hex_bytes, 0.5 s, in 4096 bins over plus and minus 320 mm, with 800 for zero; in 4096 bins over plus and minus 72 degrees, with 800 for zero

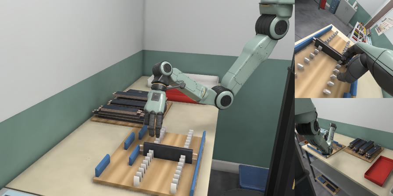R 55 513 1071, -1 100 2, -28 2 -96, 53, tips 19 20 149, 31 93 150, 8 93 150, -14 49 78. Base. Camera 1443, 1 33 94, 100 -2 0

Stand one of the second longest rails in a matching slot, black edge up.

5F555780F7FC7CC7FF5998007D480080182D8007FC828800800800800800800800
